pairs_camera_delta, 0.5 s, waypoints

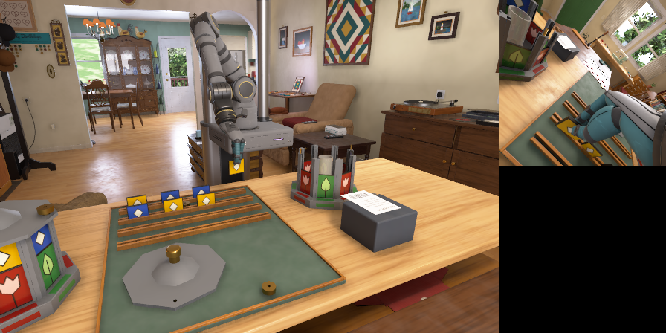R -37 -17 872, 1 95 31, 39 28 -88, 1, tips 12 30 104, 17 42 105, 3 45 104. Base. Camera 381, -2 -95 -32

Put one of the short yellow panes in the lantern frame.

position x=+189 y=-78 z=-78 rotation rx=-1.0 ry=-6.4 rz=-2.8 grip=-1 thumb thumb_x=+2 thumb_y=+14 thumb_z=-5 index index_x=+0 index_y=-6 index_z=-3 middle middle_x=+0 middle_y=-2 middle_z=-1 | base forward=+0 left=+0 turn_left=+0.0
